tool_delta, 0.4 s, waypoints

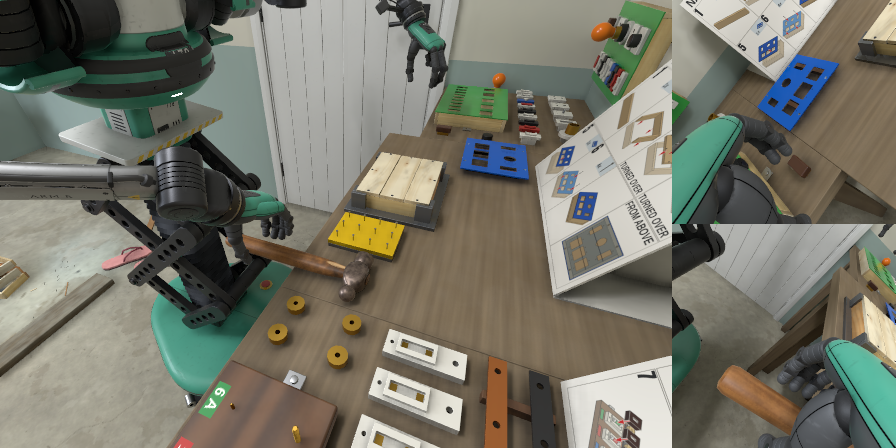R -142 369 413, 2 100 5, 39 -6 92, 52, tips 15 13 124, 21 80 126, 4 80 125, -13 80 122, -28 82 110. L 232 241 934, 0 100 0, -69 0 72, 58, tips 15 -10 124, 24 -84 126, 7 -83 125, -10 -40 66, -21 -39 59. Base. Camera 1185, -1 62 78, 100 2 0

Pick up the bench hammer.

R499508533474500502499t500500500i500500500m500499500r500500500l500500500 L500500500500500500501t500501500i500501500m500501500r500500500l500500500 B501500500
